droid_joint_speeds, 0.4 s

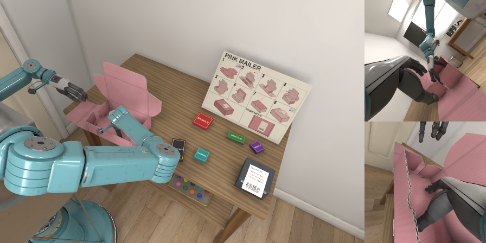R joints 60 40 -87 107 39 -44 28, 442 -73 15, 3 2 -100, 64 77 3, 96, tips 14 -13 123, 21 104 125, 5 106 125. L joints 19 29 -14 99 99 -70 -81, 434 115 109, 21 -59 -78, 4 80 -59, 67, tips 15 -6 125, 21 -88 126, 4 -88 125. Torso joints 321. Base. Camera -13 -574 841, 60 24 -76, 46 -88 8

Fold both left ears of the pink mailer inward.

[0.00, 0.00, 0.00, 0.00, 0.00, 0.00, 0.00, 0.08, 0.005, 0.009, 0.001, 0.000, 0.000, 0.000, 0.000, 0.000, 0.000, 0.06, -0.07, -0.32, 0.32, -0.83, 0.35, 0.18, 0.35, 0.000, -0.008, 0.000, 0.000, 0.004, 0.001, 0.000, 0.005, 0.000, 0.000, 0.000, 0.000, 0.000]
